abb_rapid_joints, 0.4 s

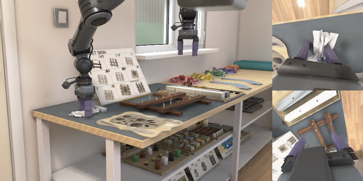R joints 95 103 -106 128 -82 -8 -130, 254 -480 252, 0 0 -100, -91 42 0, 94. L joints 63 -1 -100 40 -63 -10 13, 528 46 15, 0 0 -100, 89 -46 0, 55. Torso joints 592. Base. Camera -278 1056 354, 47 -86 -19, -88 -48 0
T_ROB_R: MoveAbsJ [95.1,103.1,-105.7,128.2,-82.4,-7.5,-130.3], vmax, fine, tool0;
T_ROB_R: g_MoveTo 93.6;
T_ROB_L: MoveAbsJ [62.9,-0.5,-100.1,39.5,-63.0,-9.9,12.6], vmax, fine, tool0;
T_ROB_L: g_MoveTo 55.3;
Set_torso [592.0];
Set_base [0.0,0.0,0.0];

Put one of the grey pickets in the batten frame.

T_ROB_L: MoveAbsJ [65.6,3.5,-97.6,48.7,-67.2,-12.3,16.8], vmax, fine, tool0;
T_ROB_L: g_MoveTo 94.0;
Set_base [-0.1,0.0,0.0];
